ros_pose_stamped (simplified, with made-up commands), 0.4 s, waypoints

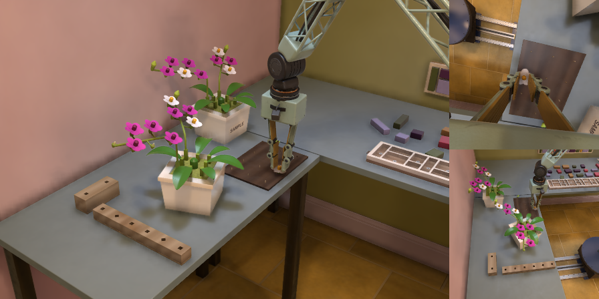R 800 -245 42, 0 0 -100, 100 7 0, 26. Camera 65 1077 921, 51 -71 -49, -81 -59 1
pose: {position: {x: 0.8005, y: -0.2446, z: 0.0418}, orientation: {x: 0.681, y: 0.732, z: 0.000, w: 0.002}}
gripper: {position: 0.0257}

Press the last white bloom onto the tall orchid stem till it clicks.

pose: {position: {x: 0.8006, y: -0.2446, z: 0.0427}, orientation: {x: 0.681, y: 0.732, z: 0.000, w: 0.002}}
gripper: {position: 0.0000}
